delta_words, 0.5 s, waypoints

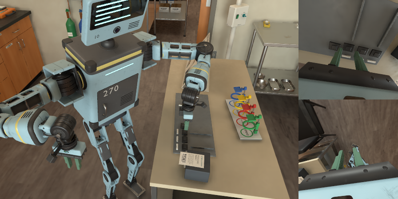R -305 787 609, -1 100 -1, -98 -1 20, 29. L 196 927 985, -1 100 0, -10 0 -99, 38. Base. Camera 992, -1 60 80, 100 1 0

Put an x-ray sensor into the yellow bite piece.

R right 0 L left 2 down 3 near 1 cw 1 B500500500
